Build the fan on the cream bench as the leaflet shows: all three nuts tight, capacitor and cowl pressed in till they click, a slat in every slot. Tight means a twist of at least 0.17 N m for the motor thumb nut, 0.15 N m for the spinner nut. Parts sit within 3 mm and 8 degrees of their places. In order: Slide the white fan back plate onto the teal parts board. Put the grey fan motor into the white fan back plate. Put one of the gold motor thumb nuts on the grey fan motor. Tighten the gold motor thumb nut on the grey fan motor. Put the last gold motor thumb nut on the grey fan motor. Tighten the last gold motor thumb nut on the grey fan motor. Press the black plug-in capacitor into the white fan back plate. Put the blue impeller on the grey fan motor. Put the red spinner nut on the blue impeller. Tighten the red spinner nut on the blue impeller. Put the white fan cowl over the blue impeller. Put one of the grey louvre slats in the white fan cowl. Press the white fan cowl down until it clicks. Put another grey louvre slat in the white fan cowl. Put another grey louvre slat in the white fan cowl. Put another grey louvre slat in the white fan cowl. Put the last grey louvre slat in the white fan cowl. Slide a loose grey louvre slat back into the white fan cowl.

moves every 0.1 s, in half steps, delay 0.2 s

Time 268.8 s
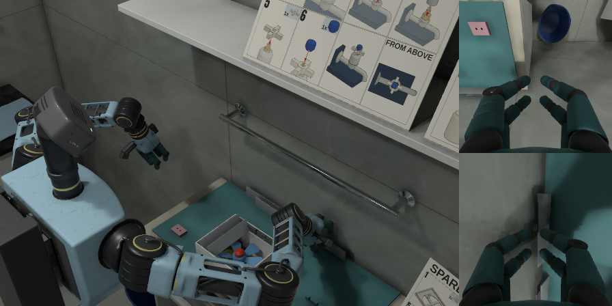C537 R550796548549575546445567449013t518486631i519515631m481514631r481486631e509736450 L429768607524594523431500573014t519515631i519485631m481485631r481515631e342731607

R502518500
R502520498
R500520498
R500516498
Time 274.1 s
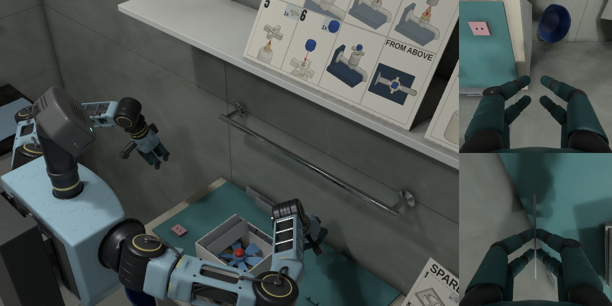C537 R540785535530584544412543479000t518493630i519506631m481506631r481493630e507729435 L429768607524594523431500573014t519515631i519485631m481485631r481515631e342731607

R440434460504552565500
R438438460500552566500
R434442459498554564500
R425450459495554562500
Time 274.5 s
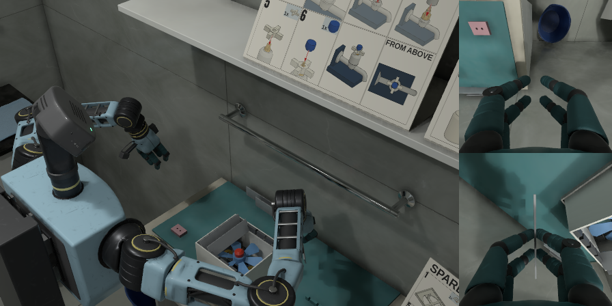C537 R530774529512590542401509508000t518493630i519506631m481506631r481493630e506726430 L429768607524594523431500573014t519515631i519485631m481485631r481515631e342731607

R419460457491554563500
R411474460489552560500
R410492463488548556500
R414510474486542550500
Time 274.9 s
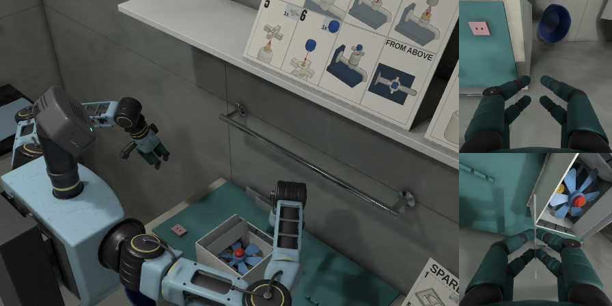C537 R518766522493592539411477538000t518493630i519506631m481506631r481493630e504723426 L429768607524594523431500573014t519515631i519485631m481485631r481515631e342731607

R425524484487534542500
R444530496490526531500
R464530504493518522500
R479522505
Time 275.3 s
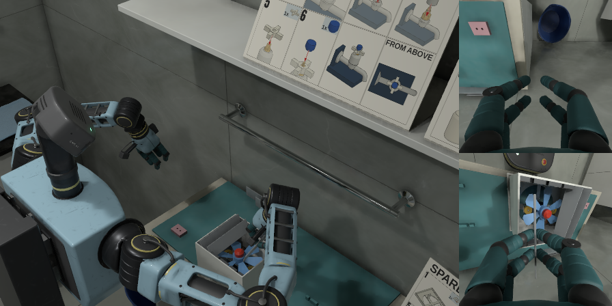C537 R504768518477590536431459559000t518493630i519506631m481506631r481493630e503724423 L429768607524594523431500573014t519515631i519485631m481485631r481515631e342731607

hold
hold
hold
hold
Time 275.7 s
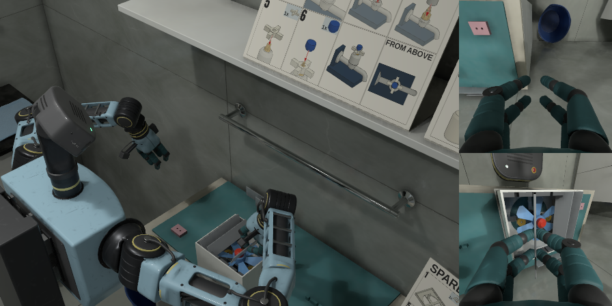C537 R501771519473590535437456564000t518493630i519506631m481506631r481493630e503724424 L430768607524594523431500573014t519515631i519485631m481485631r481515631e342731607

R498498498502500502500
R498500498509502504500
R497502497516502507500
R499506494514502507500
R499510496509502504500
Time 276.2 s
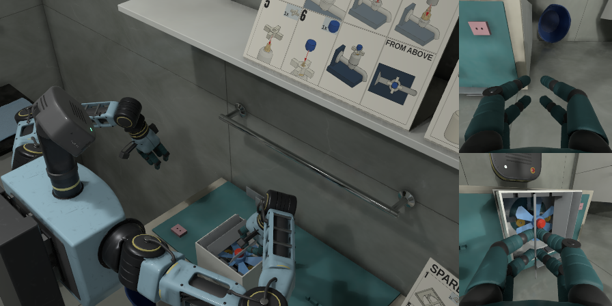C537 R501771519472588538438453563000t518493630i519506631m481506631r481493630e502724422 L429768607524594523431500573014t519515631i519485631m481485631r481515631e342731607

R499512496504502501500
R496512499
R493510497502500500500
R493508497
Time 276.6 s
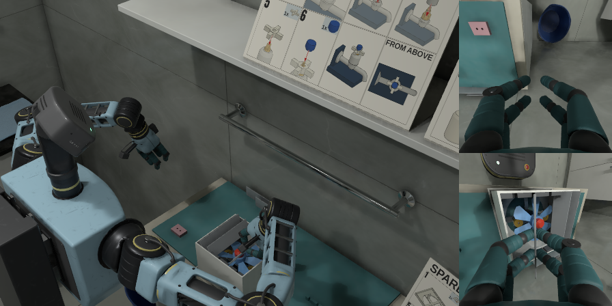C537 R501773518470585543440448561000t518493630i519506631m481506631r481493630e501724420 L429768607524594523431500573014t519515631i519485631m481485631r481515631e342731607

R493506497498498500500
R496504499497498503500
R497506503495496505500
R497506505495496505500
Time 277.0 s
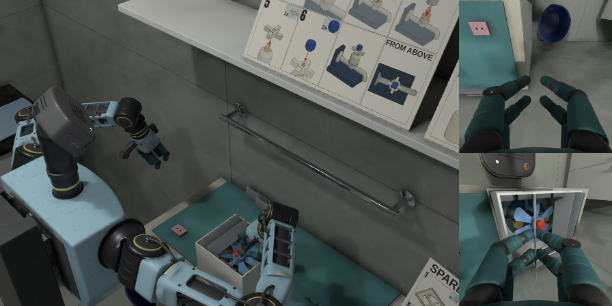C537 R500774518470585543440448561000t518493630i519506631m481506631r481493630e501724420 L429768607524594523431500573014t519515631i519485631m481485631r481515631e342731607

R495508505495496505500
R495510505
R495510505
R495510505
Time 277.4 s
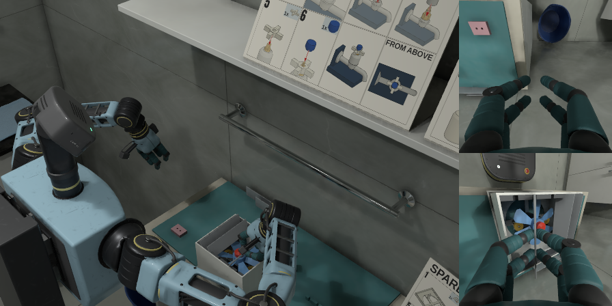C537 R499776519466585540440448561000t518493630i519506631m481506631r481493630e502726422 L429768607524594523431500573014t519515631i519485631m481485631r481515631e342731607

R495510505
R495510503
R495508503
R497508503
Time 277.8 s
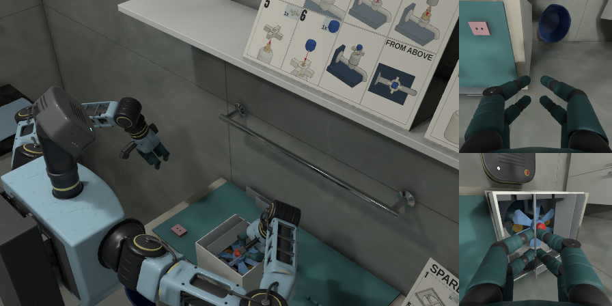C537 R499778520466585539440448561000t518493630i519506631m481506631r481493630e503726424 L429768607524594523431500573014t519515631i519485631m481485631r481515631e342731607

hold
R498502500
hold
hold
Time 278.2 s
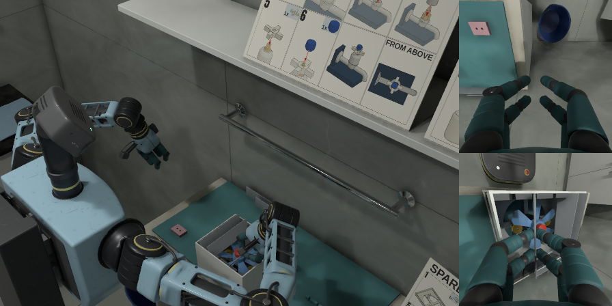C537 R498779521466585539440448561000t518493630i519506631m481506631r481493630e503727424 L429768607524594523431500573014t519515631i519485631m481485631r481515631e342731607

Rt500509496i500485492m500485493r500514493
Rt500502499i500496498m500496498r500503498
Rt500498500i500501500m500502500r500498500
Rt500496500i500503500m500503500r500497500
Rt500495500i500507500m500506500r500495500
Rt500495500i500507500m500506500r500495500
Ri500505500m500504500
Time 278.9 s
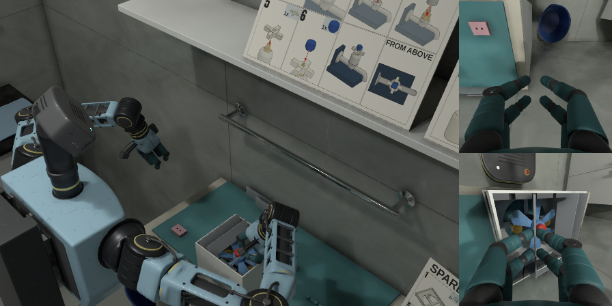C537 R498779521466585539440448561003t518490630i519509631m481509631r481490631e503727424 L429768607524594523431500573014t519515631i519485631m481485631r481515631e342731607

Ri500502500
R498500498
hold
Rt500500501
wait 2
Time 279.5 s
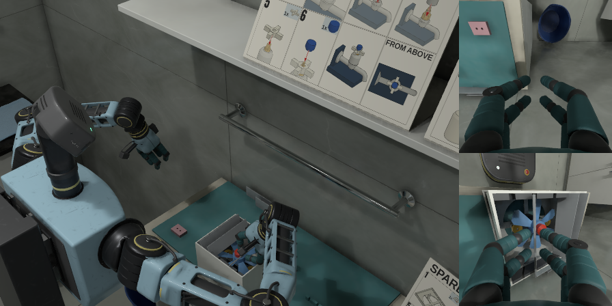C537 R498779521466585539440448561013t518485631i519515631m481514631r481486631e503727424 L429768607524594523431500573014t519515631i519485631m481485631r481515631e342731607

hold
R503486497
R508474500500498498500
R516458517502492489500e513488520
R518452537505484476500e519494539
R520452563508474461500e528498561
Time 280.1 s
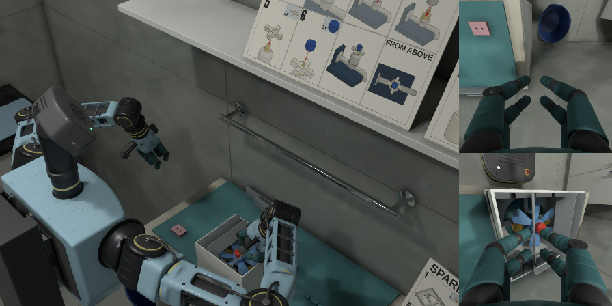C537 R500776521467586539439449560013t518485631i519515631m481514631r481486631e503726425 L429768607524594523431500573014t519515631i519485631m481485631r481515631e342731607

R518460582509466449500e531500577
R516472593509458439500
R517482595506454435500
R517494595504450434500
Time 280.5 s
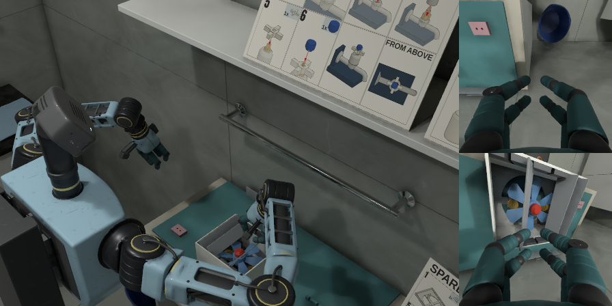C537 R504769533482591538419465546013t518485631i519515631m481514631r481486631e508726436 L429768607524594523431499573014t519515631i519485631m481485631r481515631e342731607

R516504593501450432500
R516514591501448432500
R516522589498446435500
R515530587494444436500
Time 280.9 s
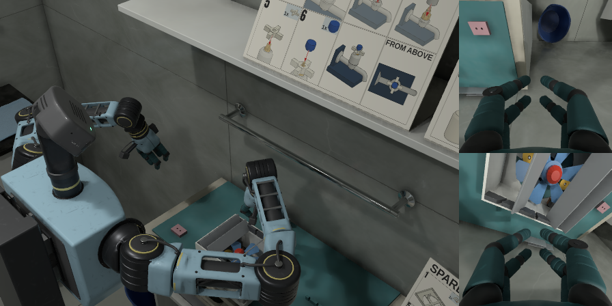C537 R507770548505593537402498519013t518485631i519515631m481514631r481486631e511726452 L429768607524594523431499573014t519515631i519485631m481485631r481515631e342731607

R515536587492444436500
R515548587490444437500e489500590
R515556585489442439500e485506587
R514566581485444442500e480512584
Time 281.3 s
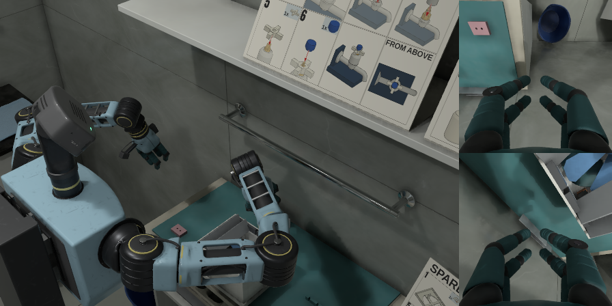C537 R510776563525589538406532488013t518485631i519515631m481514631r481486631e510727467 L429768607524594523431499573014t519515631i519485631m481485631r481515631e342731607

R511574576484446446500e475520581
R509578568486454454500
R506574556487462462500
R504562538492472473500
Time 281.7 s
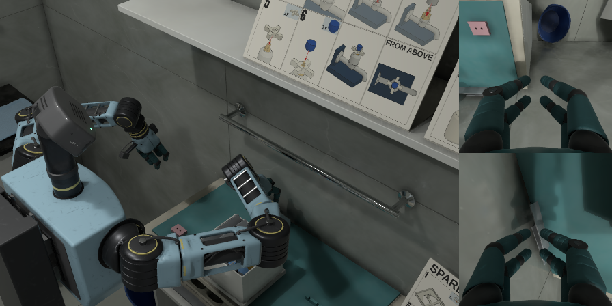C537 R513787576539583540428555458013t518485631i519515631m481514631r481486631e507729480 L429768607524594523431499573014t519515631i519485631m481485631r481515631e342731607

R501546522494480481500
R500530510
hold
hold
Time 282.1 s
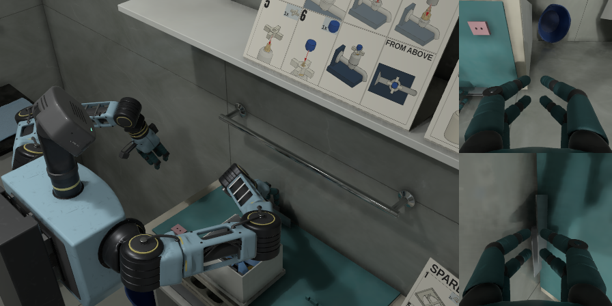C537 R514795582544579542441561447013t518485631i519515631m481514631r481486631e504732486 L429768607524594523431500573014t519515631i519485631m481485631r481515631e342731607

hold
hold
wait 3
R501500496
hold
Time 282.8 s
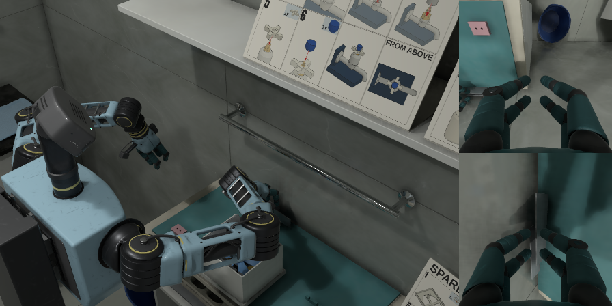C537 R514796582545579542442561446013t518485631i519515631m481514631r481486631e504733486 L429768607524594523431500573014t519515631i519485631m481485631r481515631e342731607

hold
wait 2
R500506498
R502512500
R502516502
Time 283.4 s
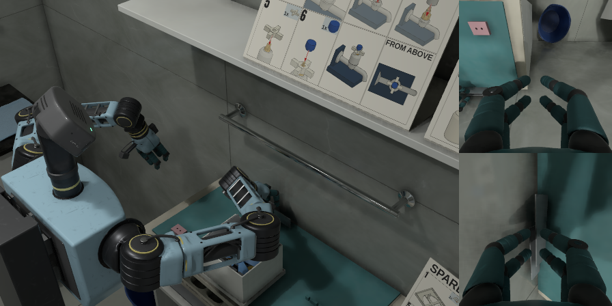C537 R514796582545579542442561446013t518485631i519515631m481514631r481486631e504733486 L429768607524594523431500573014t519515631i519485631m481485631r481515631e342731607

R504518501
R502518500
R502520498
R500516498
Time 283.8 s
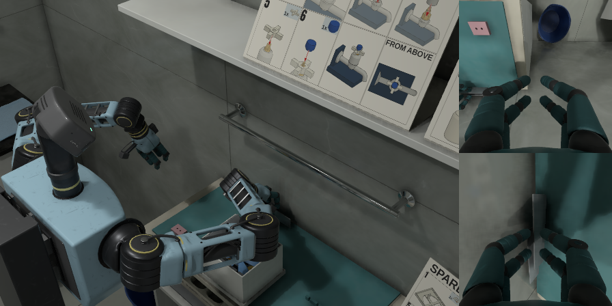C537 R515800583545579542442561446013t518485631i519515631m481514631r481486631e503734487 L429768607524594523431500573014t519515631i519485631m481485631r481515631e342731607

R500510498
R500506498
Rt500501499
R497504495
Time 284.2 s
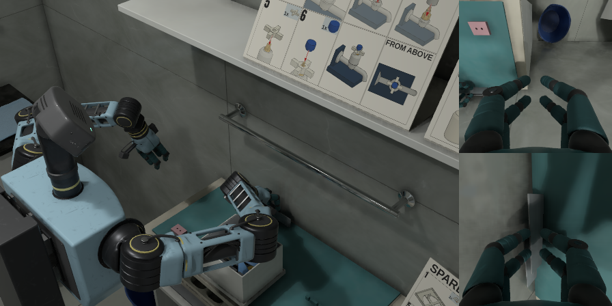C537 R515801583545579542442561446014t518485632i519515631m481514631r481485631e502735487 L429768607524594523431500573014t519515631i519485631m481485631r481515631e342731607

R494502491r500501500
R492502490
R492502490t500502500
R494502491
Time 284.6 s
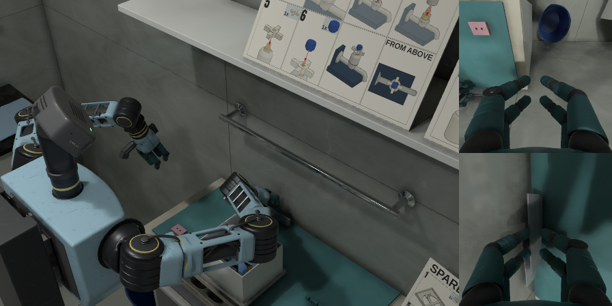C537 R514801582545579542442562446014t518485631i519515631m481514631r481485631e503735487 L429768607524594523431500573014t519515631i519485631m481485631r481515631e342731607

R497500495t500502500r500502501
R500498498
R502494502t500499500r500501500
R502492502t500499500r500499500
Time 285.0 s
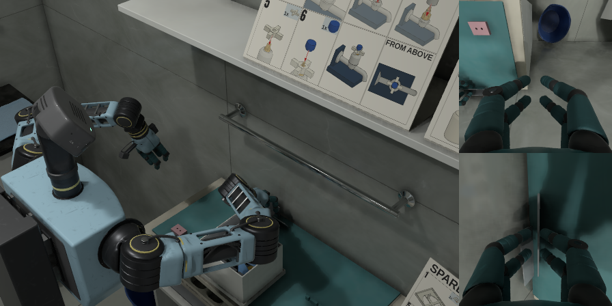C537 R513802581545579542442561446012t518487631i519515631m481514631r481486632e503735486 L429768607524594523431500573014t519515631i519485631m481485631r481515631e342731607

R502496500
R502502500
R502508500
R502512500
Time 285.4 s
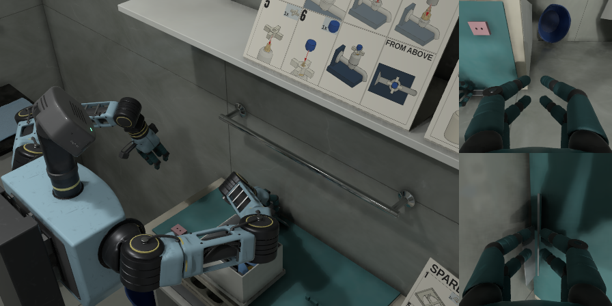C537 R514801582545579542442561446013t518486631i519515631m481514631r481486632e503735486 L429768607524594523431500573014t519515631i519485631m481485631r481515631e342731607

R500510498
R500508498
hold
hold
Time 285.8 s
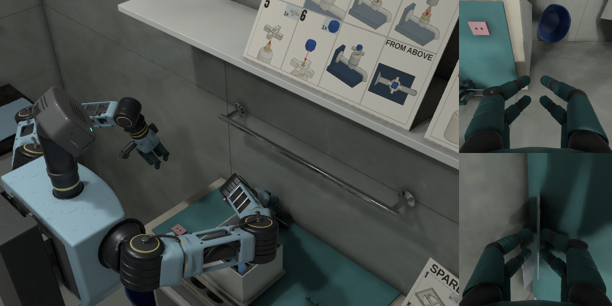C537 R514803582545579542442561446013t518486631i519515631m481514631r481485632e502736487 L429768607524594523431500573014t519515631i519485631m481485631r481515631e342731607

hold
hold
Rt500505500i500494500m500495500r500506500
hold
Rt500505500i500494500m500495500r500506500
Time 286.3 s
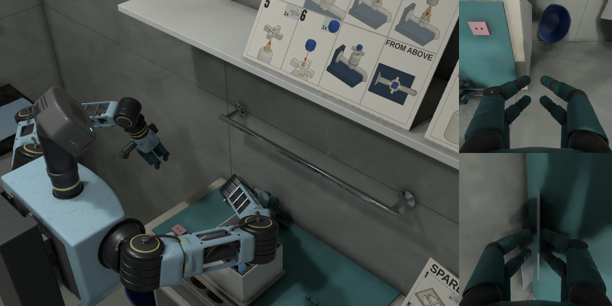C537 R514803582545579542442561446012t518486631i519515631m481514631r481486632e502736487 L429768607524594523431500573014t519515631i519485631m481485631r481515631e342731607

Rt500505500i500494500m500495500r500506500
Rt500505500i500494500m500495500r500505500
Rt500502499i500495498m500496498r500505498
Rt500507496i500486493m500487494r500514493
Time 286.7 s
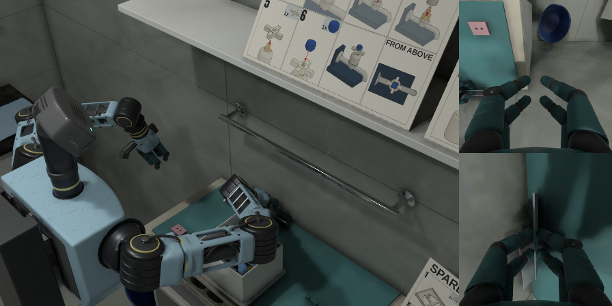C537 R514803582545579542442561446000t518492631i519508632m481509632r481492632e502736487 L429768607524594523431500573014t519515631i519485631m481485631r481515631e342731607

Rt500513493i500478487m500479488r500522487
Rt500515492i500477486m500477486r500523486
hold
hold
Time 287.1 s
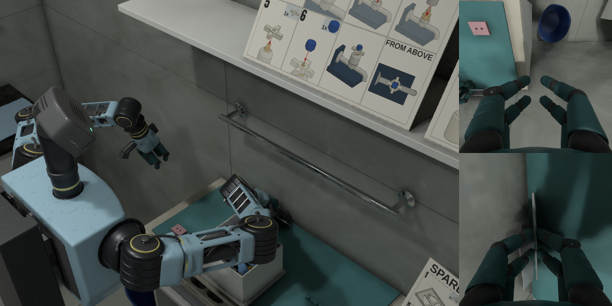C537 R514803582545579542442561446000t518493630i519506631m481507631r481494631e502736487 L429768607524594523431500573014t519515631i519485631m481485631r481515631e342731607

R497486495
R494472491m500478487
R489454486
R484440485e513470485
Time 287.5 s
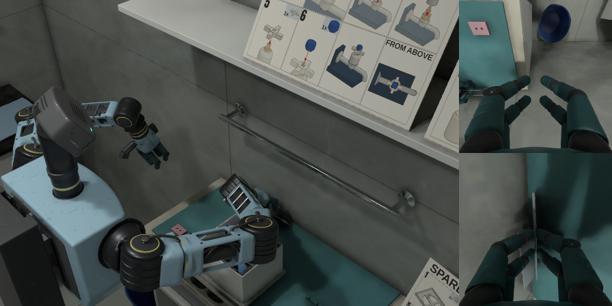C537 R514802582545579542442561446000t518493630i519506631m481507631r481494631e503736486 L429768607524594523431500573014t519515631i519485631m481485631r481515631e342731607

R477424487501504504500e511462494
R469410490500510510500e508454500
R460392495502518516500e504454507
R452378496501524522500
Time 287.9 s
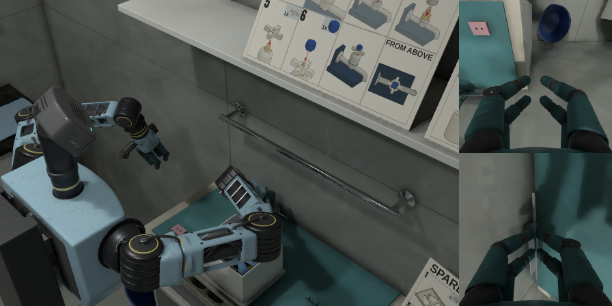C537 R511790580544580542440561448000t518493630i519506631m481507631r481494631e505730484 L429768607524594523431500573014t519515631i519485631m481485631r481515631e342731607

R446366496502530526500
R448368487501534531500
R463390461502542538500
R485420432502552547500
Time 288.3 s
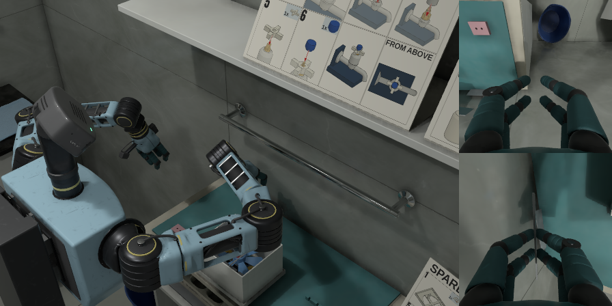C537 R502770579539585536425552459000t518493630i519506631m481507631r481494631e505722486 L429768607524594523431500573014t519515631i519485631m481485631r481515631e342731607

R506452405503558553500
R521474389502562555500
R527488381502562557500
R529492379502562557500
